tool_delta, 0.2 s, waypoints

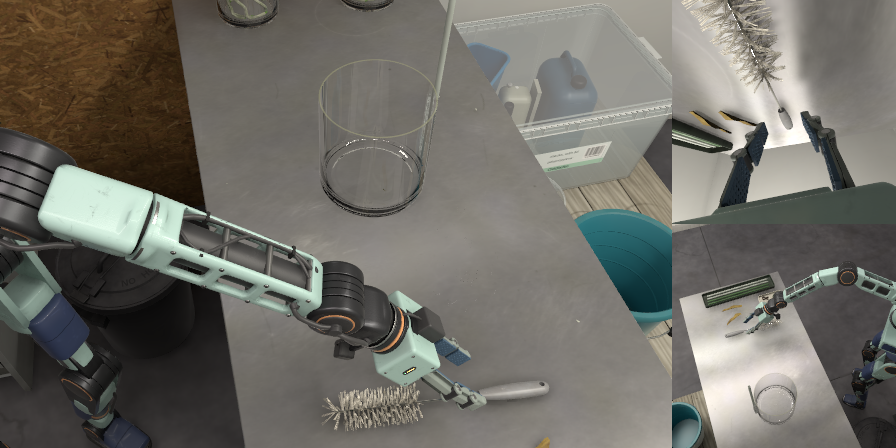R 184 853 413, 64 76 3, -16 10 98, 60. Camera 926, 0 78 63, 100 -1 0

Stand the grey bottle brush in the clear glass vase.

R500500521500500500486
